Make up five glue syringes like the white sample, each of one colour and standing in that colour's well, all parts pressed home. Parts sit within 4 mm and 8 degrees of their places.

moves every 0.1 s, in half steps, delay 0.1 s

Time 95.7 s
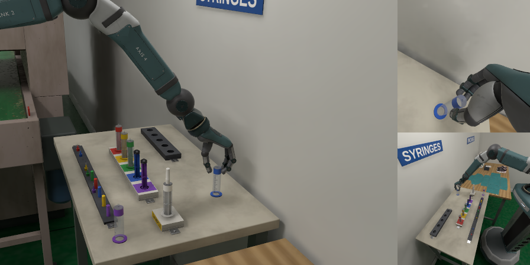C520 R515628523500600500599500515024t515526625i524565626m506564626e427511506

Rt500505500i500493500m500494500
Rt500501500i500493500m500494500
Rt500507498i499496498m500497498
Rt502520493i498492496m500493495
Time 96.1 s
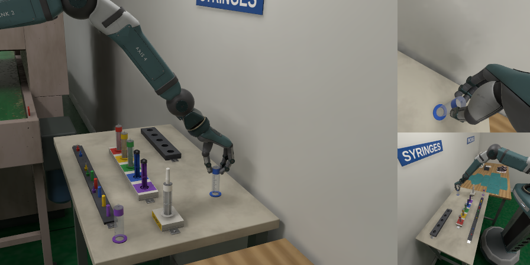C520 R515628523500600500599500515018t515527625i524559627m506559626e427511506

Rt503532488i497488494m499489493
R500496500t504532487i497486494m499487493
R498478499i497484494m499485493
R496456501t504529488
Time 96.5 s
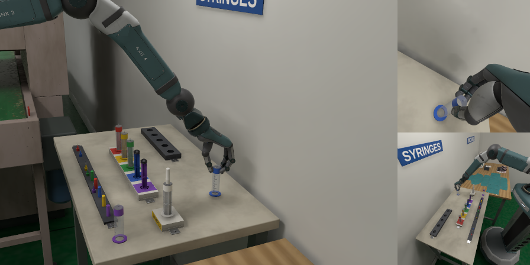C520 R515627523500600500599500515015t515531624i523560626m506560625e427511506

R484432504
R472416509501498498500
R455414512
R439422516500496500500
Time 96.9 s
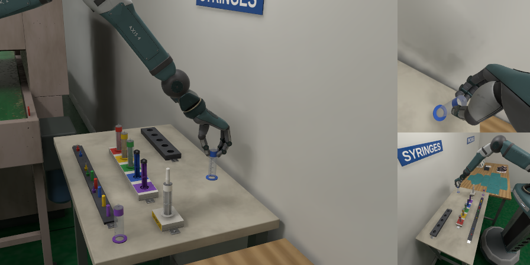C520 R511613524501600500599499516015t515531624i523561626m506560625e423499506

R424436519500494500500
R414448523500494500500
R407462525500494500500
R404472528500492500500
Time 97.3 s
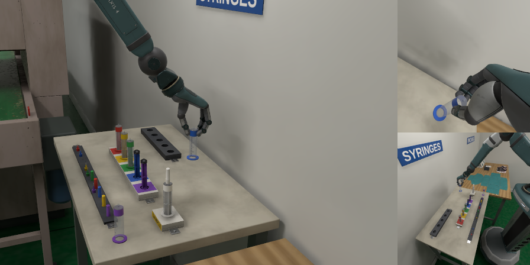C520 R494600528502600501598497520015t515531624i523561626m506560625e412482507

R402482528500490500500
R400488527499490502500
R400494527501490502500
R402498528502490501500
